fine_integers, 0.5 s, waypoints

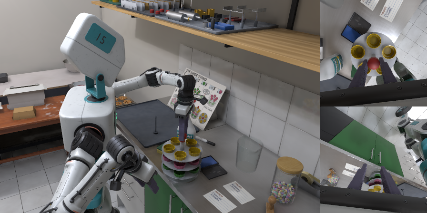R 263 -369 212, 34 37 -86, -73 68 1, 44. L 447 -48 206, 0 0 -100, -46 -89 0, 36. Base. Camera 197 -1117 878, 12 89 -43, 99 -12 2
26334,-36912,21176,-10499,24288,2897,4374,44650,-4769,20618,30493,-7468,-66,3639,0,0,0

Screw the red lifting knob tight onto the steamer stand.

26332,-36870,21196,-10502,24289,2890,4374,44620,-4634,20619,30469,-7626,-71,6384,-7,2,0
